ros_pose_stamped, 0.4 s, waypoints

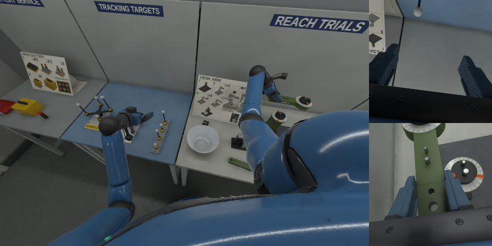R 470 -743 249, -41 -67 -62, -85 53 0, 42. L 600 31 271, 66 -49 -57, 59 80 0, 94. Base. Camera 99 -25 811, 55 -19 -82, -33 -94 0
right_pose: {position: {x: 0.4695, y: -0.7435, z: 0.2488}, orientation: {x: 0.437, y: -0.787, z: 0.213, w: 0.379}}
right_gripper: {position: 0.0419}
left_pose: {position: {x: 0.5999, y: 0.0313, z: 0.2715}, orientation: {x: 0.278, y: 0.842, z: -0.143, w: 0.440}}
left_gripper: {position: 0.0940}
base: {forward: 0.0000, left: 0.0000, turn_left: 0.000}

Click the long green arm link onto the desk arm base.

right_pose: {position: {x: 0.4094, y: -0.7566, z: 0.2405}, orientation: {x: 0.437, y: -0.784, z: 0.217, w: 0.384}}
right_gripper: {position: 0.0316}
left_pose: {position: {x: 0.5995, y: 0.0314, z: 0.2713}, orientation: {x: 0.278, y: 0.842, z: -0.143, w: 0.440}}
base: {forward: 0.0002, left: 0.0008, turn_left: 0.000}
